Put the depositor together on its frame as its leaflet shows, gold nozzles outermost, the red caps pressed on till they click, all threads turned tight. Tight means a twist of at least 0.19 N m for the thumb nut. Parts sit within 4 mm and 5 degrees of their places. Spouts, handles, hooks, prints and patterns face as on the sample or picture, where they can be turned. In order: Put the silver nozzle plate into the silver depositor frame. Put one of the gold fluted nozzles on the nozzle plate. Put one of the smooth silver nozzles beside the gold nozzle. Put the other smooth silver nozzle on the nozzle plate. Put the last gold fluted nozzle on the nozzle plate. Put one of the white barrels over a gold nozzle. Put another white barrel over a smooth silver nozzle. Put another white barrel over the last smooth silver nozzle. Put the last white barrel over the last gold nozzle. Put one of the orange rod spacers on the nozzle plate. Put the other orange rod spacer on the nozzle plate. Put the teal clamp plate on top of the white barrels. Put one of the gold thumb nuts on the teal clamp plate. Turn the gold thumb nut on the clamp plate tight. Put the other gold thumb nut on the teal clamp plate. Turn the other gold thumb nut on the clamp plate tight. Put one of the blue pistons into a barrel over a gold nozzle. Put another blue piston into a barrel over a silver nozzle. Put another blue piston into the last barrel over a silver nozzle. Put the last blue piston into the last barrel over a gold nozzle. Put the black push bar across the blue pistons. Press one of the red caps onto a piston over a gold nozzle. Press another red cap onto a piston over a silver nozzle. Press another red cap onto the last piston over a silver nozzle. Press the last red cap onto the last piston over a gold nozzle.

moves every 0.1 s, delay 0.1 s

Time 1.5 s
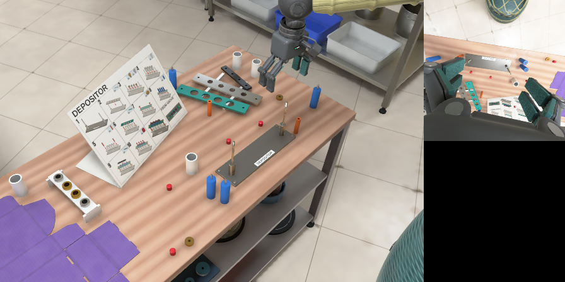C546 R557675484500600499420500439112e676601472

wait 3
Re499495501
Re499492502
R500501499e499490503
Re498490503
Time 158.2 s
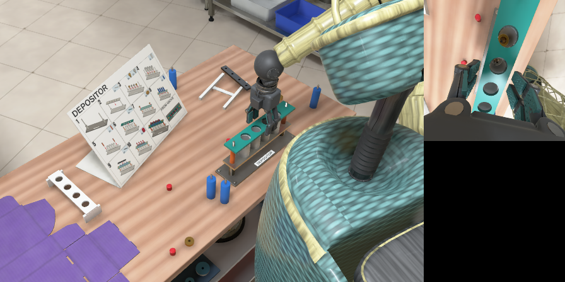C546 R550732503501600501572500430066e648605512

R487467478500491500500e496485491
R480475469500486500500e484486494
R476485462500482500500e473489498
R474494459499481500500e465492501
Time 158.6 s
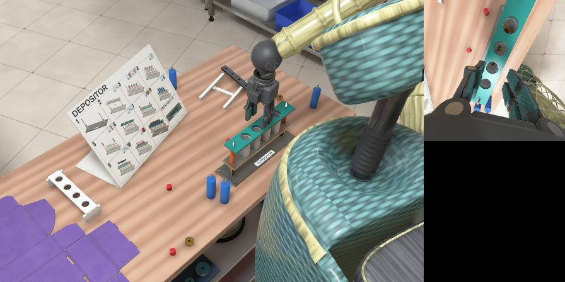C546 R543720492501600502582500443046e642599509

R474500459499481500500e461495502
R475504459500481500500e457498502
R475507458500481500500e455500502
R474509458499481500500e453502501
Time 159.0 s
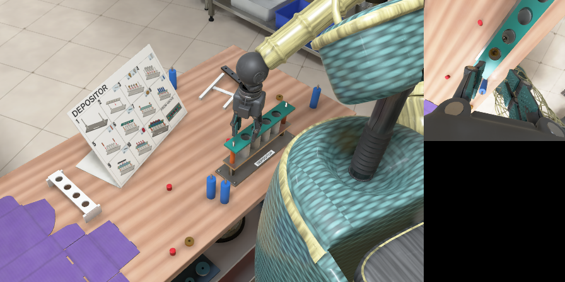C546 R532720475501600502595500469046e624597510

R474511459499481500500e451503500
R474512459499481500500e449504498
R474513459499481501500e449507497
R474514459499482501500e448510495
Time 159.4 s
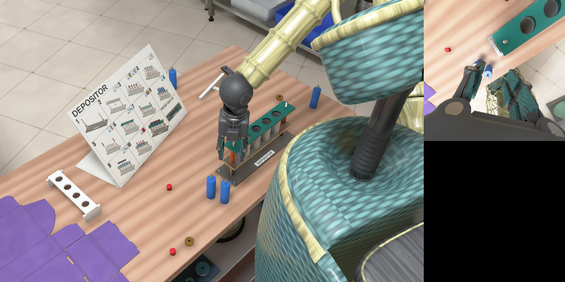C546 R521725457501600502600499497046e601598509

R474515459499482500500e447511493
R475517458499481500500e446513491
R475519458499481501500e446515488
R474521459499481501500e445518486
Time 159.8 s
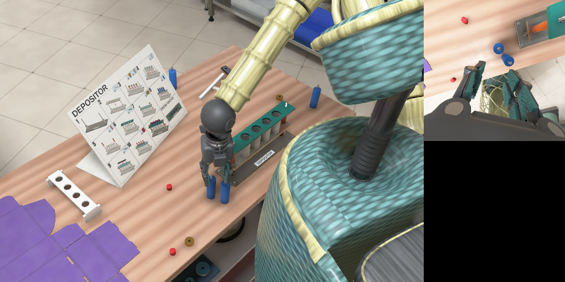C546 R510732439500600501597499525046e577603505

R475524460500481500500e445521484
R476529461500482500500e446524483
R477533464499484501500e449526482
R481536470499486501500e454528483
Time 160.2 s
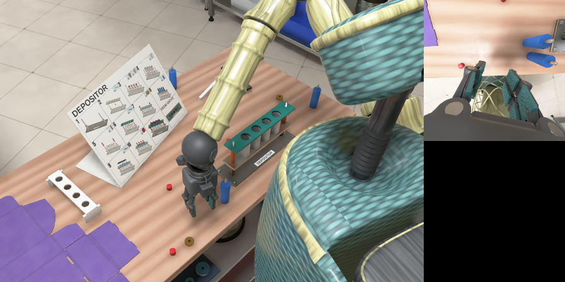C546 R499743422500600501586499551046e553613497

R486537478500490500500e462528486
R492531488500494500500
R497522495
R500510499
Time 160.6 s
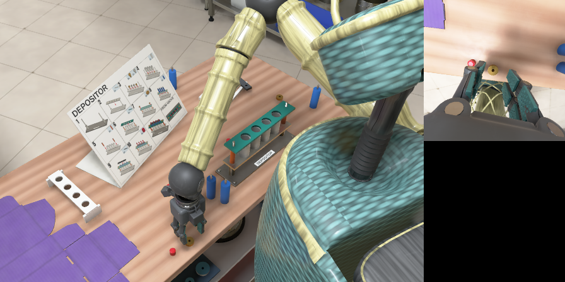C546 R494757413501600500579499562046e541623493

R501503500500500501500
hold
hold
R500505500
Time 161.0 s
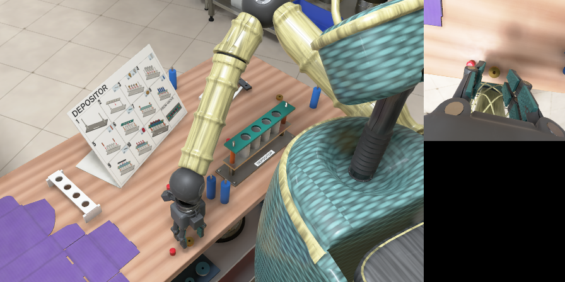C546 R494759413500600500579500562046e540623493

R500511500
R500515499e494512501
R500516499
R500513500
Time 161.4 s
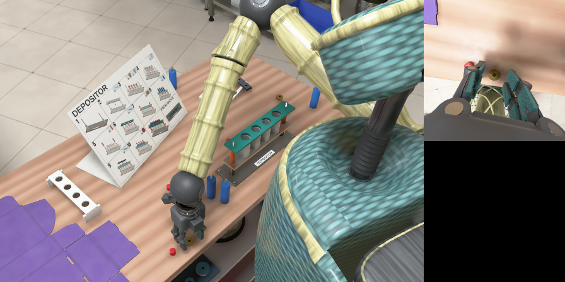C546 R494764413500600500579500562046e538627492

R500508500
R500504499
hold
hold
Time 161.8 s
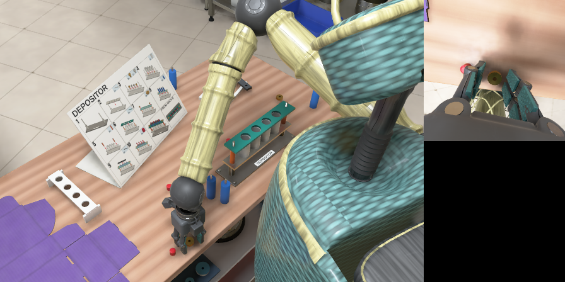C546 R494767413500600500579500562046e536628492

R500500500500500500460
R500500500500500500460
R500500500500500500460
R500500500500500500472
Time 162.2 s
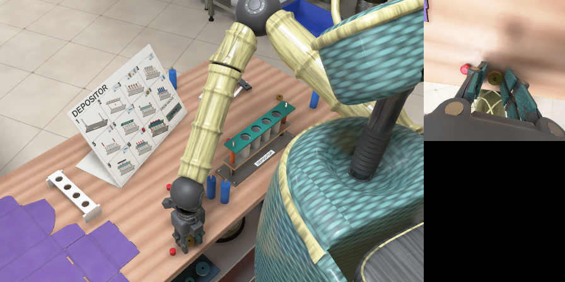C546 R494767413500600500579500562025e536628492

hold
hold
R500491500
R500481500
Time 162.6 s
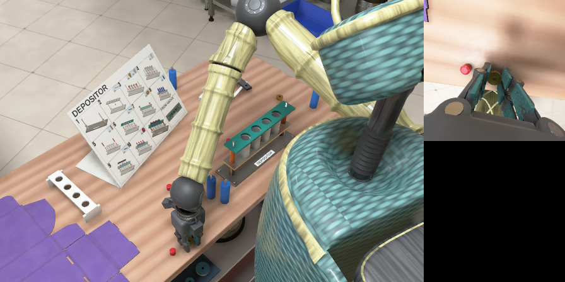C546 R494766413500600500579500562024e537627492

R501473500e513484505
R502469503500499500500e518482507
R505465511500495500500e526478511
R510462520500490499500e536476517
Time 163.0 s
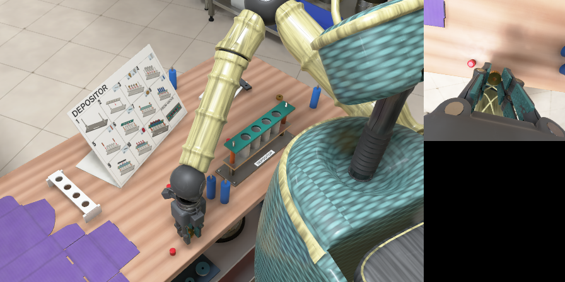C546 R495753415499600500577500564024e545619495

R516464528499486499500e545479523
R519468536500483499500e552483526
R521473539500482500500e554488525
R521477539500482500500e554492524
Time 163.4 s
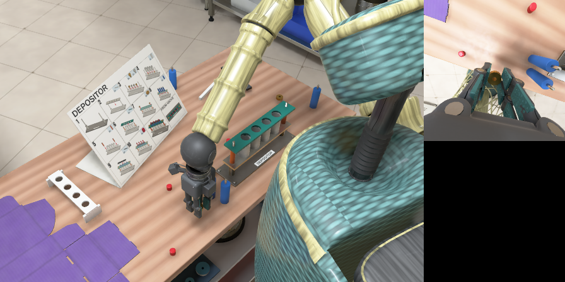C546 R503738430499600500559501581024e567611505

R521480539500482499500e553494522
R520482539501481499500e551497519
R520483539501481499500e552499517
R520484539501482499500e552501515
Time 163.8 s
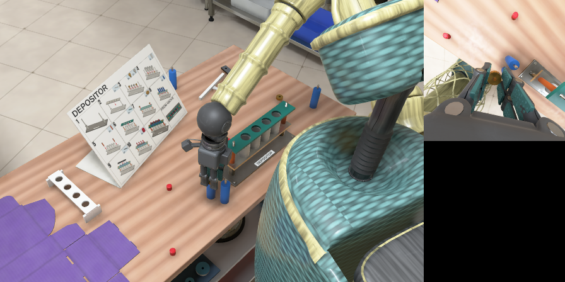C546 R512730447500600500534501594024e591610514

R521485540500481499500
R520485539500481500500
R520486539501482500500
R520487539501482499500e549507508
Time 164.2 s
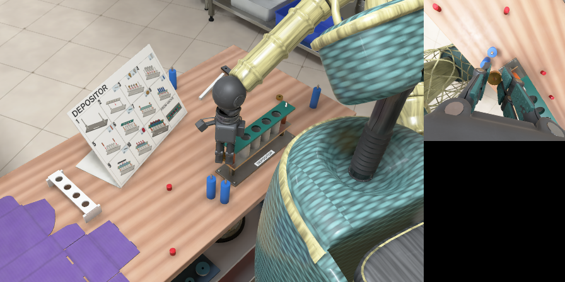C546 R521724464499600499507501600024e615611518

R519489537501482499500e545510507
R518491534500484499500e540509504
R513496524500488499500
R507501515501492500500
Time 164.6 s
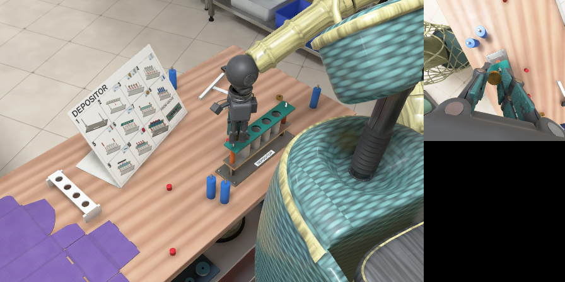C546 R529720478500600499484501599024e632615520

R503502507501496500500
hold
hold
hold
R494503498
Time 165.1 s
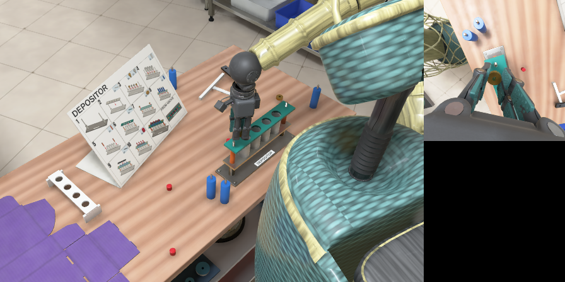C546 R530720480500600500480500598024e634616520

R490506497
R490511497
R494513498
R498512499
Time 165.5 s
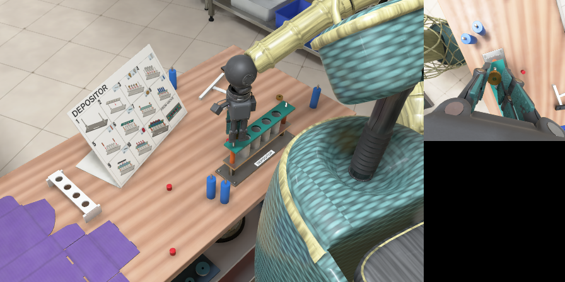C546 R526724479500600500480500598024e628617521

R500509499e497507503
R500508499e498507503
R500508500e498506502
R500508500
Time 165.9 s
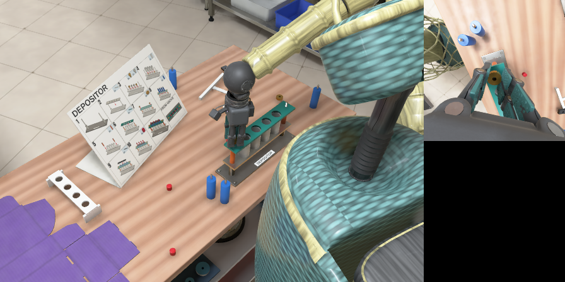C546 R526728479500600500480500598024e627619522

R500507500
hold
R500502499
hold
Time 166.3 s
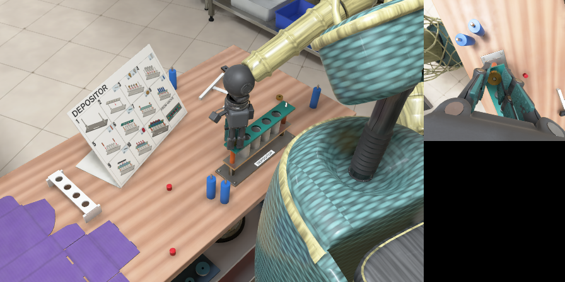C546 R526730479500600500480500598024e626620523

hold
R500502499500522500500
R500502499500544500500e496492497
R500502499500552500500
R500502499500552501500e496491496
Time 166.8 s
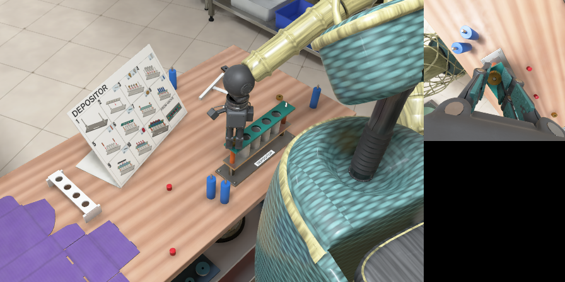C546 R526730479500600500521500598024e625617521

R500502499500553501500
R500502499500553501500e494488494
R500502499500553500500e494490495
R500502499499553500500
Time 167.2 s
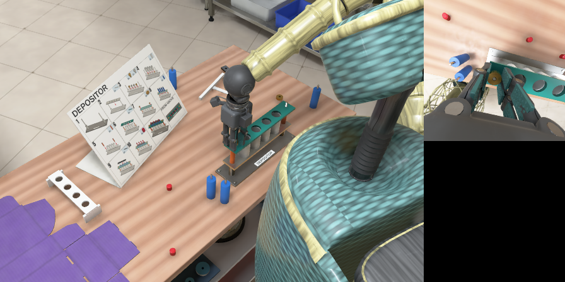C546 R526730479500600500584500554024e623612519

R500502499499552501500e493487493
R500502499500552501500e493487493
R500502499500553501500
R500502499500553501500e492487492
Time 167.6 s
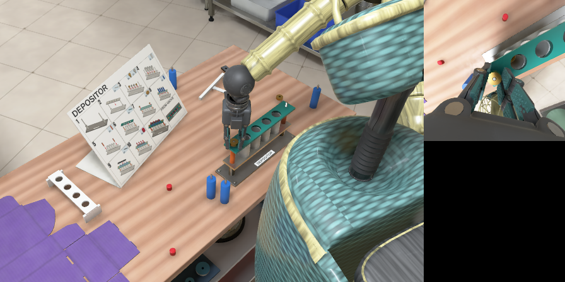C546 R526730479500600500598500479024e620605515

R500502499500553501500
R500502499499553501500e492485490
R500502499500552501500e490484489
R500502499500553501500
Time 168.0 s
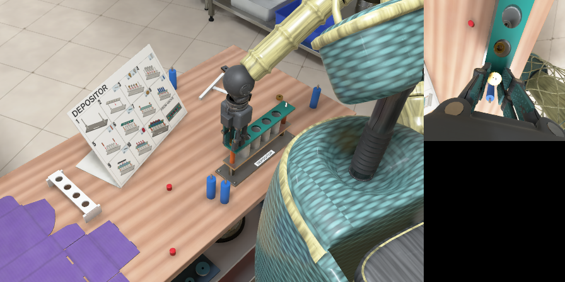C546 R526730479500600500554500416024e616599511

R500502499500553501500e487481485
R500502499500554500500
R500502499500555500500e484479482
R500502499500555500500
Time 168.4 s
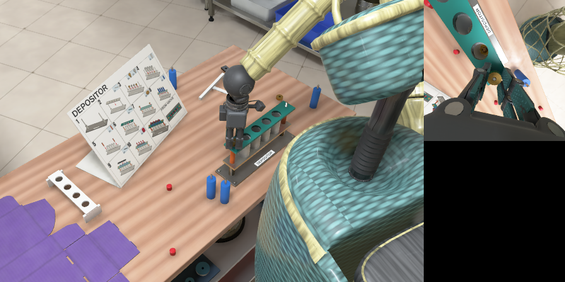C546 R526730479500600500478500403024e610590504

R500502499500556501500e481477478
R500502499500556501500
R500502499499555500500e476476473
R500502499499555500500e474477470
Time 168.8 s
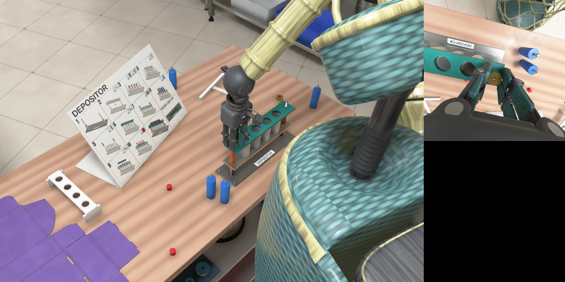C546 R526730479500600500413500451024e602579494

R500502499500555500500e473478468
R500502499500556500500
R500502499500555500500e470480464
R500501498500555500500
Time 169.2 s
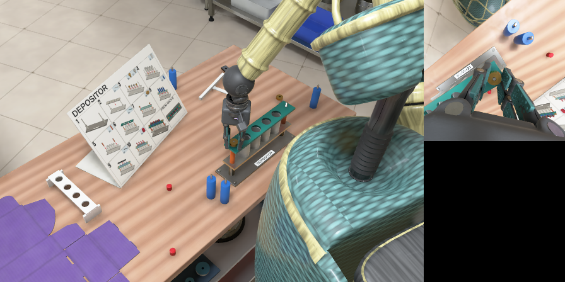C546 R526730479500600500405500530024e590570480

R500501498500556501500e470485464
R500501498500555500500
R500501498500555500500e472490467
R500501498500556500500
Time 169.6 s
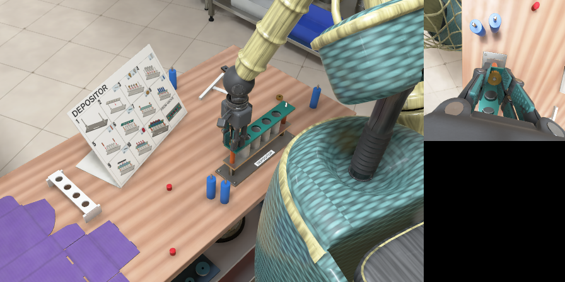C546 R526731479500600499457501590024e578565465

R500501498500549500500e478495473
R500501498500528500500
R500501498500509500500
hold
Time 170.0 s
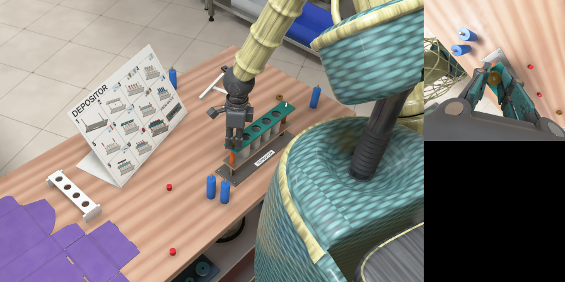C546 R526731479500600500511500599024e573563458

hold
R500501498500500500511
hold
hold
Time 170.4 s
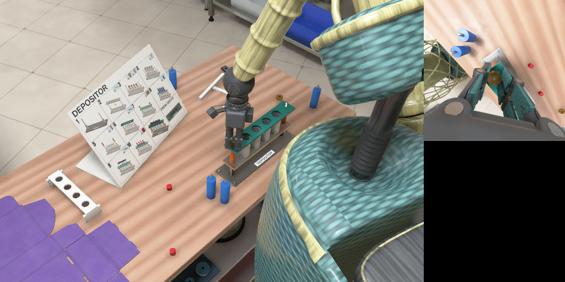C546 R526731479500600500512500599036e572563458

R499500500
R499500500500493500500
R500500500500472500500
R500500500500454500500e520505525
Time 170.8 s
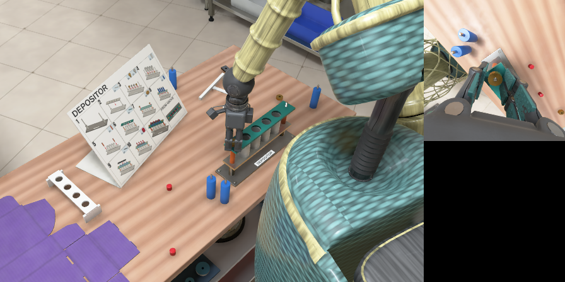C546 R526731479500600500502500600035e574564461

R501500501500446500500e525508532
R500500501500444500500e527510534
R500500500501445500500e527513534
R499500499501445500500
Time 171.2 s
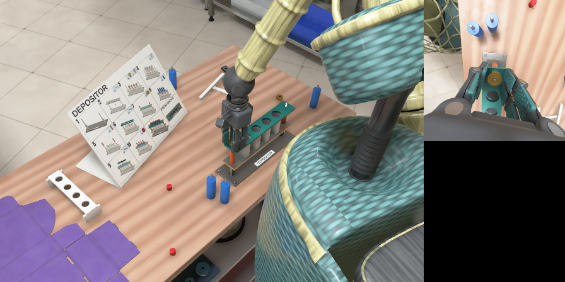C546 R526731479500600500429500570035e586568475

R500500500500445500500e529519537
R500500500500445499500e530522538
R500500501500445499500
R500500500500445500500e527525534
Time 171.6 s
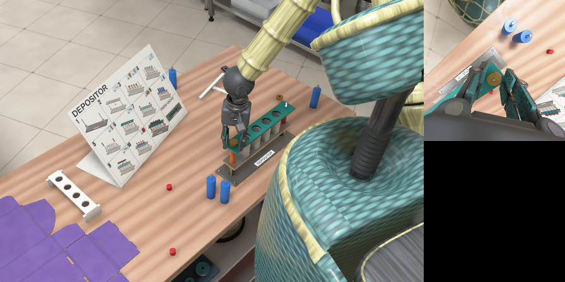C546 R526731479500600500400500494035e598577490

R500500499500446500500e525525532
R500501499500445500500
R500501500500445499500e519525525
R500500500501445499500
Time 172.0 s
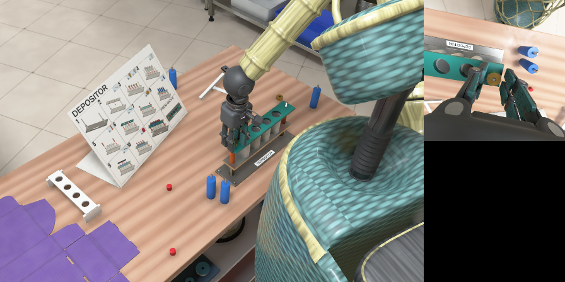C546 R526731479500600500437500422035e608588502

R500500500500446500500e517523520
R500500499500447500500e516523519
R500500500500448500500
R500500500500448500500e511519513
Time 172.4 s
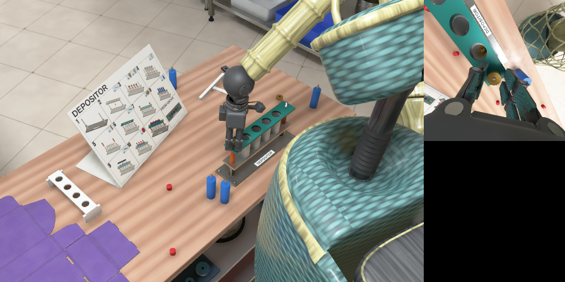C546 R526731479500600500513500401035e615597510

R499500499500447499500e511520514
R500500500501447499500
R500500500500447500500e508517510
R500500499500448500500e510518511
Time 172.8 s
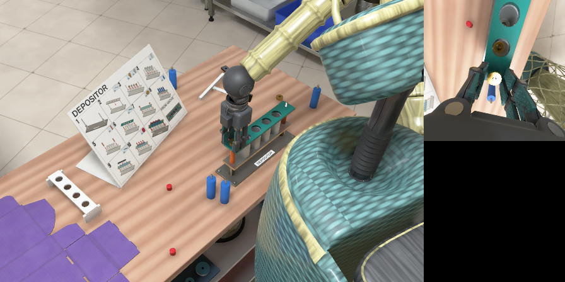C546 R526731479500600500580500440035e619604515

R500500499500448500500
R500500500500447500500e506514507
R499500500500447500500e508517509
R500500500501447499500
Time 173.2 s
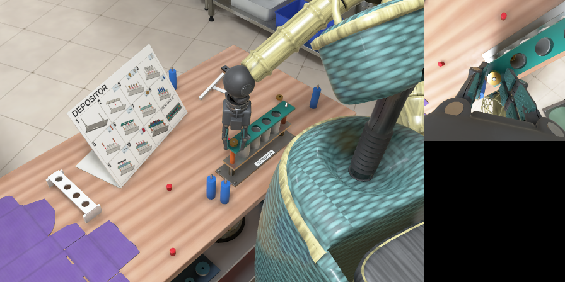C546 R526731479500600500599500515035e623611519

R500500500501448500500e504514506
R499500499500449500500
R500500499500459500500e504511505
R500500500500479499500
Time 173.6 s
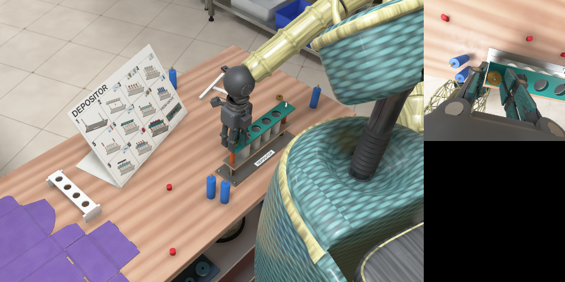C546 R526731479499600500561500579035e624616521

hold
R499500500500500500500
R500500500500500500464
hold
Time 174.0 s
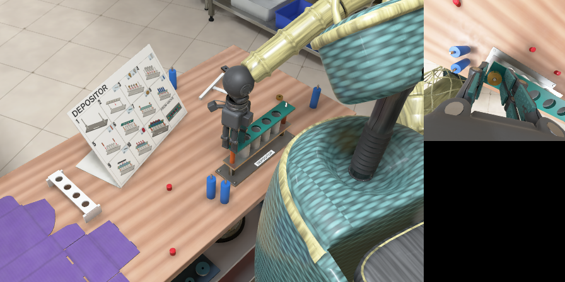C546 R526731479500600500552500585035e624617521

hold
hold
R500500499500510501500
R500500499500530501500e497494496
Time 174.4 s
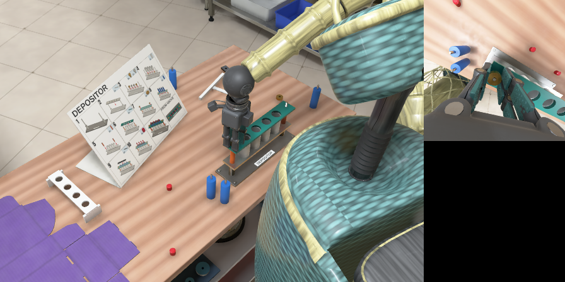C546 R526731479500600500553500585024e624616521

R500500499500545500500
R500500499500551500500e496489495
R500500499500553500500
R500500499500553501500e495487493
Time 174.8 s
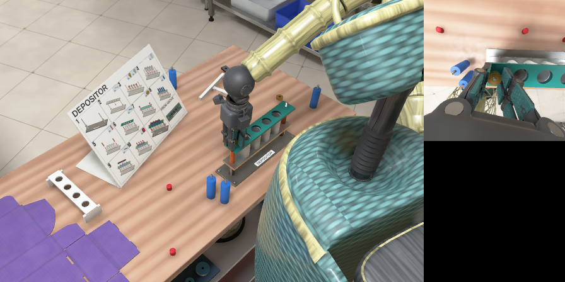C546 R526731479500600500594500533024e622611519

R500500499500552501500
R500500499500552501500e494486492
R500499499500553501500
R500499499500553501500e493485491
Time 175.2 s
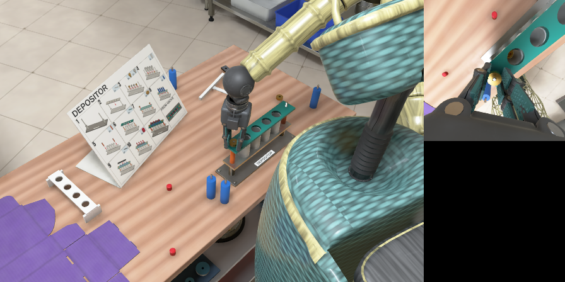C546 R526731479500600500590500456024e619605515

R500499499500553501500
R500499499500553501500e492483489
R500499499500553501500
R500499499500553501500e489481486
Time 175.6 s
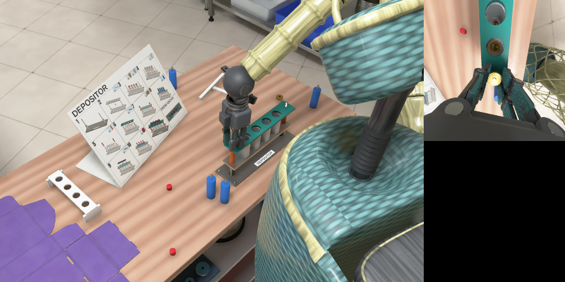C546 R526731479500600500532500405024e615597510

R500499499500553500500
R500499499500553500500e486479483
R500499499500555500500
R500499499500555500500e483477478
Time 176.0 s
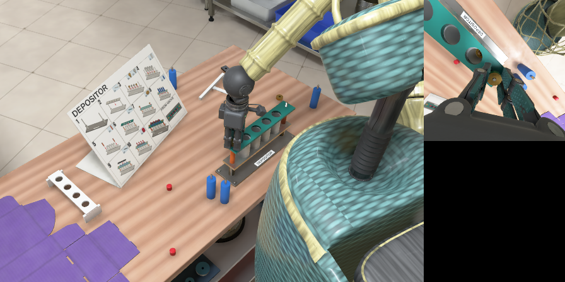C546 R526731479500600500454500411024e608588503

R500499499500555500500e482477476
R500499499500556501500e480476473
R500499499500556501500
R500499499500555500500e475476468
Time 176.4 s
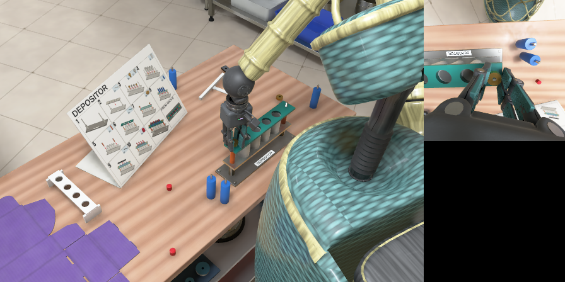C546 R526731479500600500403500476024e599578491

R500499499500555500500
R500499499500555501500e472479464
R500499498500555500500
R500499498500555500500e472484464
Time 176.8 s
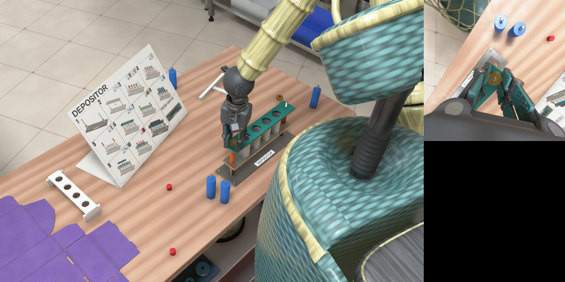C546 R526731479500600499417500555024e587569477

R500499498500555500500
R500499498500555500500e475489467
R500499498500555500500
R500499498500541500500
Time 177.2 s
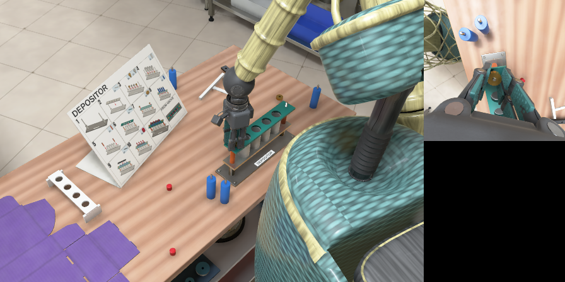C546 R526731479500600500485500599024e576564463

R500499498500518500500
hold
hold
R500499498500499500512
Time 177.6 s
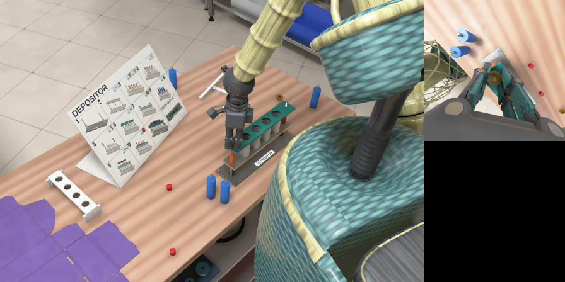C546 R526731479500600500513500599024e573564460

hold
hold
R500499500
R499500500500494500500e505501506
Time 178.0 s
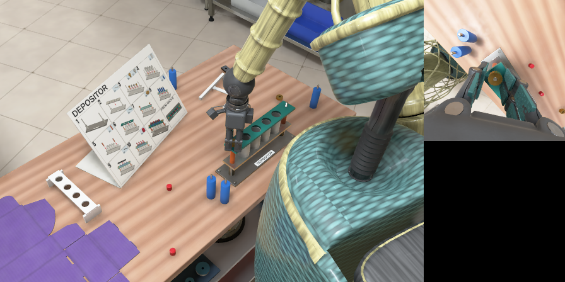C546 R526731479500600500512500599036e573564459

R499500500500474500500
R500500500500455500500e520506526
R501500500500446500500e525508532
R501500500500445499500e526511534
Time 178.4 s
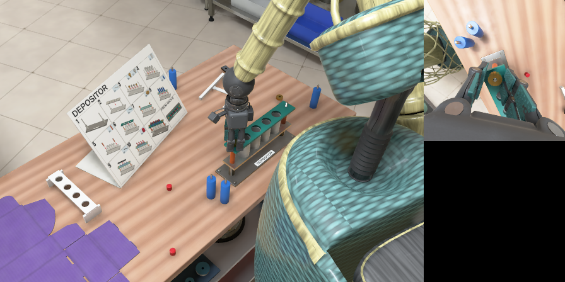C546 R526731479499600500466500594036e581566469

R500500500501445499500e527514535
R499500500500445500500
R500500500500445500500e529520537
R500501501500445500500
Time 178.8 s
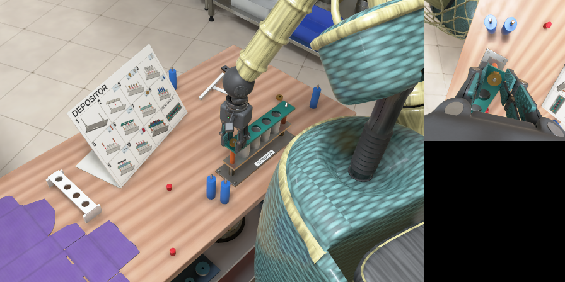C546 R526731479500600500407500538036e594573485

R500501500500445500500e527524534
R499500499500445499500e526526532
R500500500500445499500e524526530
R500500500500445500500e521524526
